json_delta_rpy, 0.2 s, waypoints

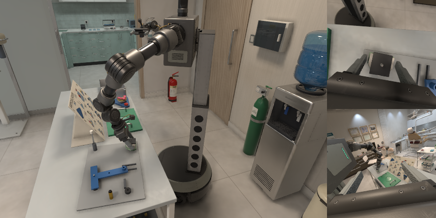R 433 -243 514, -2 100 -7, 100 2 -2, 110. L 237 525 46, -41 -16 -90, -35 94 0, 80. Base. Camera -125 1345 749, 19 -85 -48, -98 -22 0

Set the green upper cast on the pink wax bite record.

{"right": {"position": {"x": 0.1, "y": -0.1, "z": -0.1}}, "left": {"position": {"x": 0.0, "y": 0.0, "z": -0.2}, "grip": 0.37}, "base": {"forward": 0.1, "left": 0.0, "turn_left": 0.0}}
